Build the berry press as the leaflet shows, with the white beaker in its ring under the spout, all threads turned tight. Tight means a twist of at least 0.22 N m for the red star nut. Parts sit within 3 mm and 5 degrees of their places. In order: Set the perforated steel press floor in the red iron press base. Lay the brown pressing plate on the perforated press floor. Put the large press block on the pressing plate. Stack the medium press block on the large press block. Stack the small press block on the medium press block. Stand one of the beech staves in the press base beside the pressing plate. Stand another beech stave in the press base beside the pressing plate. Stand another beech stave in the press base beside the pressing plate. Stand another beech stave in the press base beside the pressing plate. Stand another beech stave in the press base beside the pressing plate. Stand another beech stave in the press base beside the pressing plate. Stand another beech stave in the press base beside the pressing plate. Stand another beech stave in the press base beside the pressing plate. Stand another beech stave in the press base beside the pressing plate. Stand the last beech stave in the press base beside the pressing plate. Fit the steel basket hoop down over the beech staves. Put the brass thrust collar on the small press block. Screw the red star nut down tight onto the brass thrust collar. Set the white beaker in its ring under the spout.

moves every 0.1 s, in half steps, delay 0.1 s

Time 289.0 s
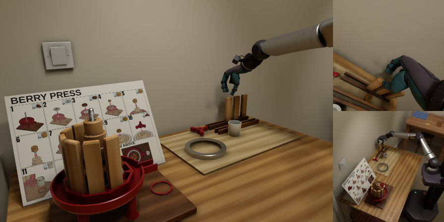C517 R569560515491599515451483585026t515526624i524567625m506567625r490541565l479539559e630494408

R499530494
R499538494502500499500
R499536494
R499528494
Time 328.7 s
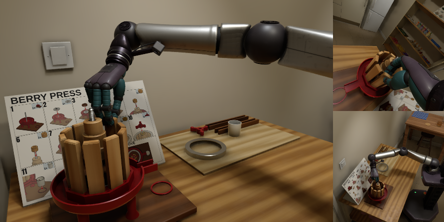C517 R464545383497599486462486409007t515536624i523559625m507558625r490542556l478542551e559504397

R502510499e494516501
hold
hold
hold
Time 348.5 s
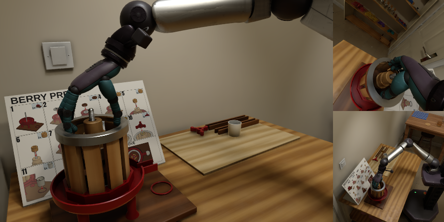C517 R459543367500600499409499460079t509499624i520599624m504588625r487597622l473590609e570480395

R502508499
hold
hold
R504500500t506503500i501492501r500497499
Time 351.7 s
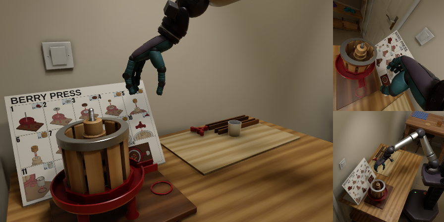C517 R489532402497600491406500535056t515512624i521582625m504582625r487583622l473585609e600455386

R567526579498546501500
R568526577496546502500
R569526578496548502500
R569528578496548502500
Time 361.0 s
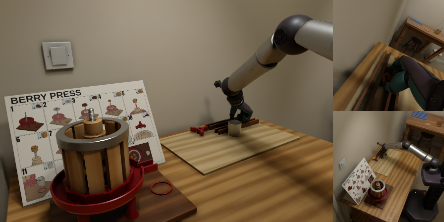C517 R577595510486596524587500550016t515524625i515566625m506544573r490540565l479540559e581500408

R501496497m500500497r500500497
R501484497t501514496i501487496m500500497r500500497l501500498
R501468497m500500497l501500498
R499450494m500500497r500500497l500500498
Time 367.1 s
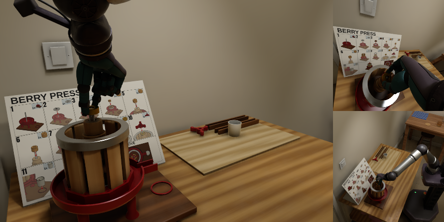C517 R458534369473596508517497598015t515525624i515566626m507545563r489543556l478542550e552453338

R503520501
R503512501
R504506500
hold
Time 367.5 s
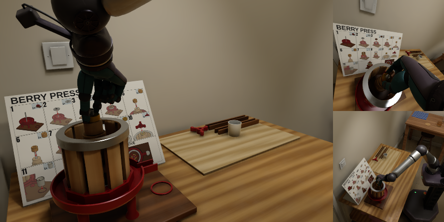C517 R458536369473596508517497598016t516525624i515566626m507545563r489543556l478542550e551453338

hold
Rt500510498i501490497
Rt500503499i500496499
R502490499t500499500i500501500
R507476501t500497500i500503500
R528468505500498500500t500495500i500505500
R554468513499494498500t500490500i501512500m500499505r500498504l501499504
R578478537498486496500t499494500i500509500m500499506l500499503
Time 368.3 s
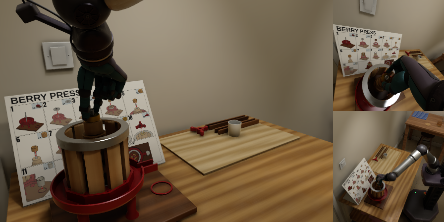C517 R460533369473596507517497599021t515521624i515570626m507545563r489543556l478542551e556450338

R590490562499476494500t500497500m500500507r500498507l501498506
R592504585499470494500m500500506l500499502e581456533
R588516596499466494500m500500505l501498503e574466536
R581524604499466494500r500500502l501499503
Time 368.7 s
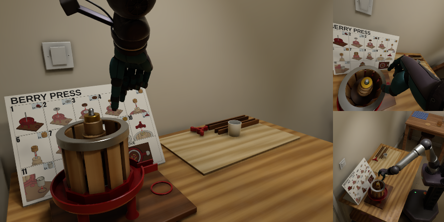C517 R475532380476597503502497600030t515516624i515578626m507544571r490541563l478540556e570442343

R576528608499466494500m500500502r500500502
R571532611501468493500r500500502
R569534611501468493500r500500502l500500501
R564536611501468493500
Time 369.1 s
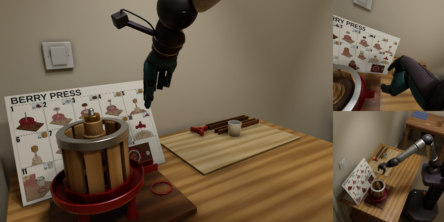C517 R488538399480598499481498598029t515516624i515578626m507544574r490541565l479539559e577440350

R562538612501468493500
R561540613502468495500
R559542614502468495500e535528592
R557544615502468495500e546538604
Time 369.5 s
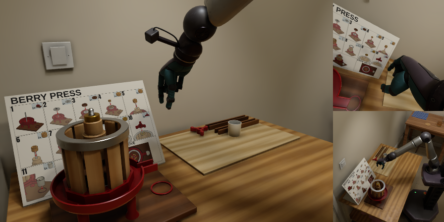C517 R500546422486599495460499592029t515516624i515578626m507544574r490541566l478539559e582443362

R554544614504468494500e556548613
R554546614504468494500
R554548612505468496500
R552550613505468496500
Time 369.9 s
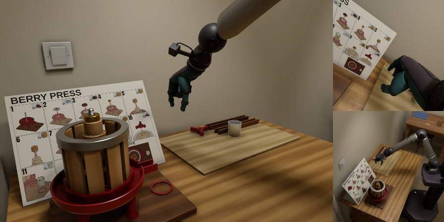C517 R508553439491599495445499583029t515516624i515578626m507544574r490541566l478539559e593453383

R549550612505468496500
R549552612505468496500
R548552610505468496500
R546554611505466496500
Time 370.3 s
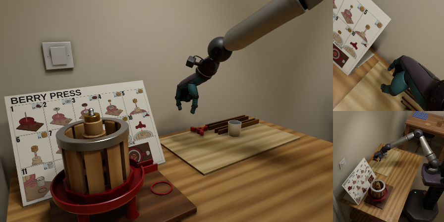C517 R518564462495600495428500569029t515516624i515578626m507544574r490541566l478539559e607472401

R546556609506466495500
R544562605507466497500
R541562598507468497500
R536560583505470497500
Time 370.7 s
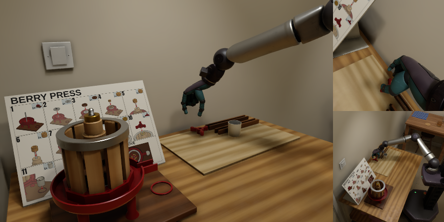C517 R526575481499600498415500553029t515516624i515578626m507544574r490541566l478539559e613497412

R527552564505476497500
R518544540504484498500
R510532522
R504518509502498499500
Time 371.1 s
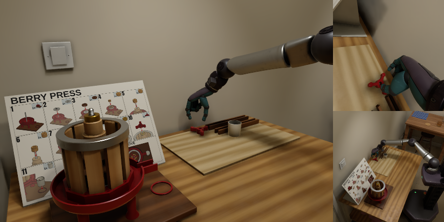C517 R530583491500600499410500543029t515516624i515578626m507544574r490541566l478539559e609510414

hold
hold
hold
hold
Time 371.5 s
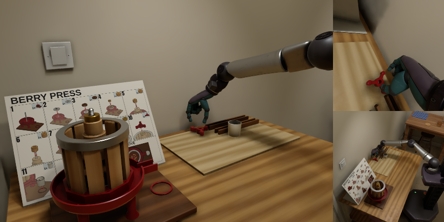C517 R530584491500600500410500543029t515516624i515578626m507544574r490541566l478539559e609511414

hold
R498498496
R497498495
hold
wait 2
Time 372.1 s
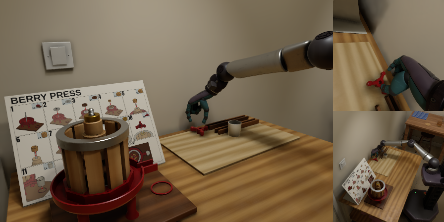C517 R530584491500600500410500543029t515516624i515578626m507544574r490541566l478539559e609511414

hold
Rt500498501i501503501m499500504
Rt499489501i503512501m499502519
Rt500480501i505518501m498522541
Rt500476498i506523498m500547546
Rt500481497i506515498m501559531
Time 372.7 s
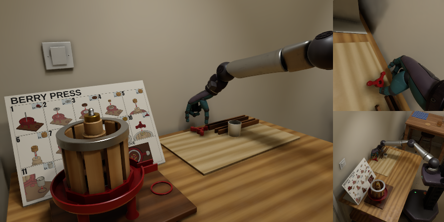C517 R530584491500600500410500543077t515495625i520600626m505573621r490541566l478539559e609511414

Ri504510498m502542512
Rm501522500
hold
Rt500504501i501497500m500499499
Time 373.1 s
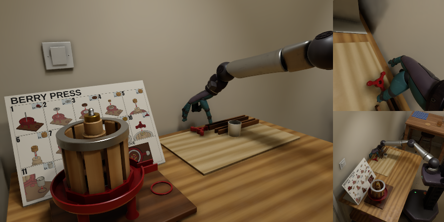C517 R530584491500600500410500543096t515488623i523604625m506605625r490541566l478539559e609511414

R499500498t500517502i500488501m500488500e498510501
R501506497m500487500
R501510497m500488500
R501512497t500503500i500495499m500495500
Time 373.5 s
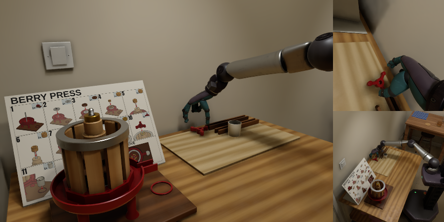C517 R530585491500600500410500543074t515504625i523592626m506593625r490541566l478539559e609512414

R501512497t500502499i501498499m500496500
R501512497i501497499
R501518497t500505500i500501500m500498500
R501528497t500500501i500499500
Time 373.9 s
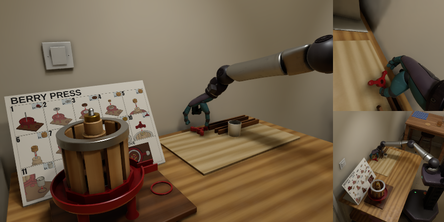C517 R530588491500600500410500543068t515506624i524589625m506589625r490541566l478539559e609514414

R501534497t500499500
R499534498t500498500
R499524498
hold
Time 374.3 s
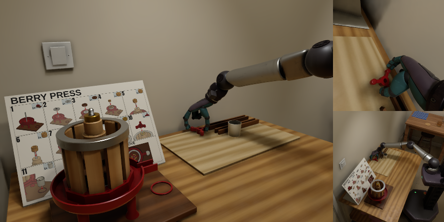C517 R530594491500600500410500543068t515505624i524589625m506589625r490541566l478539559e608518415

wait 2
Rt500502500i500497500m500498500
Rt500505500i500494500m500495500
Ri500494500
Rt500505500i500494500m500495500
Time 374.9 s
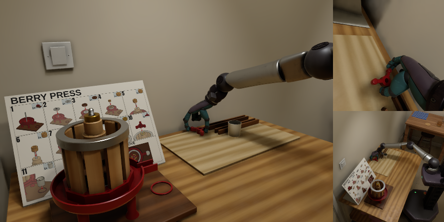C517 R530595491500600500410500543060t515509624i524584625m506585625r490541566l478539559e608518415

Rt500504500i500495500m500495500
Rt500504500i500495500m500495500
Rt500504500i500499500m500495500
Rt500499500m500495500
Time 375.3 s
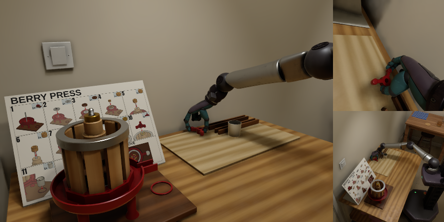C517 R530595491500600500410500543053t515511624i524580625m506578625r490541566l478539559e608518415

Rm500499500
Rt500505500i499497500m500499500
Rt501511499i499494500m500496499r500500497l501501498
Rt501516498i499492499m500493498
Rl501501497
R501486497t501515498i499491499m500492498r500500497l501500497
R501470497
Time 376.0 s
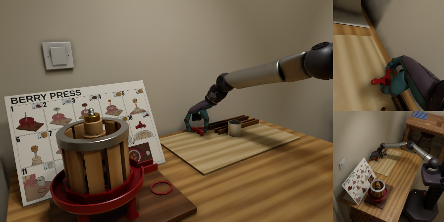C517 R530594491500600500410500543050t515514624i524579625m506577625r490541563l479540556e608518415

R494444487501498502500r500500497l500500498
R486420474t500515498r500501497l500500498
R474404453500496500500e519428493
R462400432r500501497l500501498e516418491
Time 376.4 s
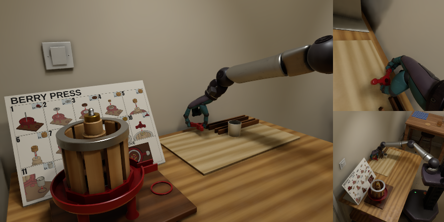C517 R528585488499600500409499542049t515513624i524579625m506577625r490541560l479539554e611509414

R450404415500494500500
R447410408500494500500
R442418403500494500500r500501498l500501499
R441424400
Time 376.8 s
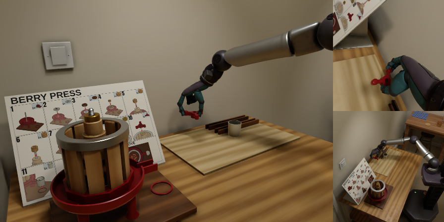C517 R518567472500600501408499539049t515514624i524579625m506577625r490542557l478541552e612493411

R439430396498494501500
R439432396498494501500e479432472
R439436396500494500500e475436470
R438436394500494500500e470438468
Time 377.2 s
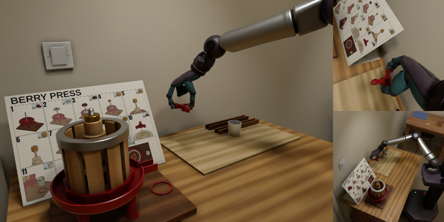C517 R508556456499600500407499536049t515514624i524579625m506577625r490543556l478541551e609479405

R437438392499494498500e464440466
R437440390499494498500e462444465
R437444390500494500500
R437446390498494501500
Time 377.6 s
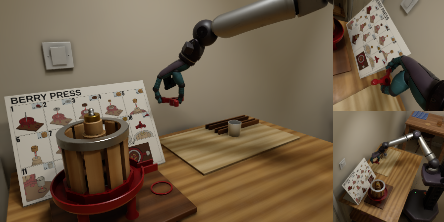C517 R497546438500600500406500533049t515514624i524579625m506577625r490543556l478541551e603469399

R435446391498494501500
R435448391498494501500
R436450389500494500500
R436452389500494500500e450470459
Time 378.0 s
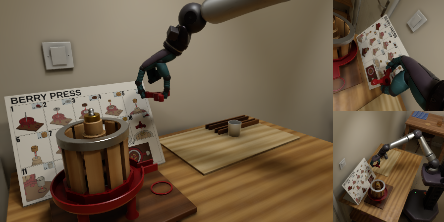C517 R484536416500600500404500529049t515514624i524579625m506577625r490543556l478541551e594460391

R436454389500494500500e449476462
R436456389500494500500e448480462
R436458389500494500500e444482460
R435460387500494500500e441486459
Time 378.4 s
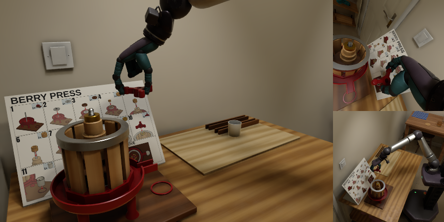C517 R473529399500600500403500526049t515514624i524579625m506577625r490543556l478541551e585456384

R435464387500494500500e440492460
R436468389501494502500
R443480401500494500500
R451490417500494500500
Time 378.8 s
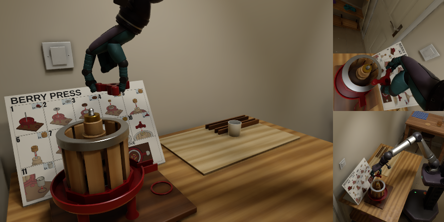C517 R461524379500600500402500522049t515514624i524579625m506577625r490543556l478541551e575455377

R467504443
R482514466499498503500
R496514486
hold
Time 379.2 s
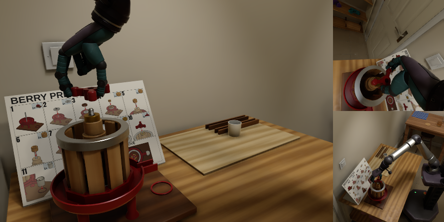C517 R455525369499600500402499520049t515514624i524579625m506577625r490543556l478541551e570456374

R504502498500500500500
Rt502515498m501494499l500501500
hold
R503496501
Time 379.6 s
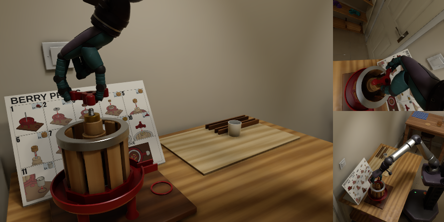C517 R455526369499600500402499520049t515514624i524579625m506577625r490543556l478542551e570456374

hold
R503498503
R502508504497500499500
R501516506496500500500
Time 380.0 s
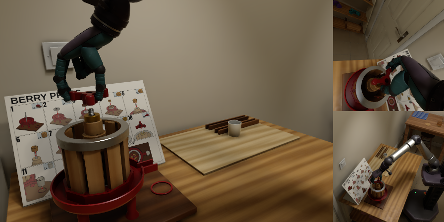C517 R455527369500600500402500520049t515514624i524579625m506577625r490543556l478542551e569456374

R503518505496500500500
R503514503
hold
R503502501500504500500
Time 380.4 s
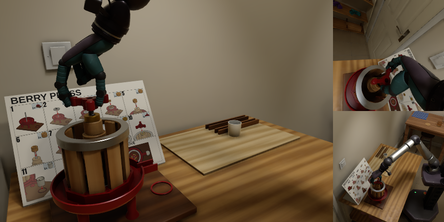C517 R455530370500600498402500520049t516514624i524579625m506577625r490543556l478542551e569457375

R503498503500512500500
R504498505500522500500
R504498505500534500500t499514498i498491499e489484467
R504498505500542500500
